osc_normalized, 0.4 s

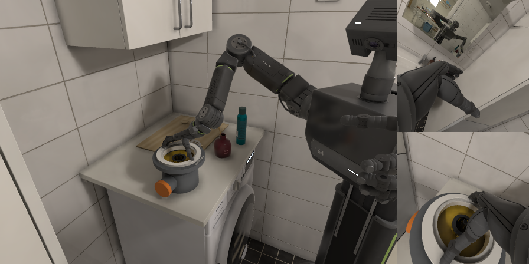R 496 -354 1031, 32 14 -94, 52 -85 5, 81, tips 17 -32 88, 18 110 90, 6 112 89, -8 113 86, -26 105 70. L 449 254 1393, 78 -62 -12, -61 -79 9, 81, tips 13 10 103, 18 -89 104, 3 -89 105, -11 -90 102, -24 -88 86. Base. Camera 704 413 1538, -32 -83 -46, -93 38 -3

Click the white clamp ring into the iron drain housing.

[0.003, 0.000, 0.066, 0.000, 0.000, 0.000, -1.00, -0.015, 0.002, 0.002, 0.000, 0.000, 0.000, -0.012, -0.008, 0.007, -0.008, -0.006, 0.005, 0.000, 0.000, 0.000, 0.002, -0.002, 0.000, 0.000, 0.000, 0.000, -1.00, 0.000, 0.000, 0.000, 0.000, 0.000, 0.000, 0.000, 0.000, 0.000, 0.000, 0.000, 0.000, 0.000, 0.000, 0.000, 0.000, 0.000, 0.000]
